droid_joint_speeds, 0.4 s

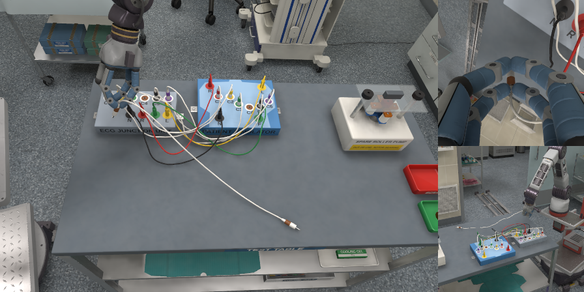R joints -9 23 109 -17 73 7, 689 -10 167, -36 -35 -87, 90 11 -42, 0, tips 18 -5 146, 18 6 146, -18 8 147, -18 -8 147. Torso joints 417. Base. Camera 705 -570 767, 25 49 -84, 93 -35 8

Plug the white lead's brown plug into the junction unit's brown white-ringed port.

[-0.24, -0.02, -0.10, -0.03, -0.17, 0.82, 1.00, 0.000, 0.000, 0.000, 0.000, 0.000, 0.000, 0.000, 0.000, 0.000, 0.000, 0.000, 0.000, 0.000, 0.000, 0.000, 0.000]
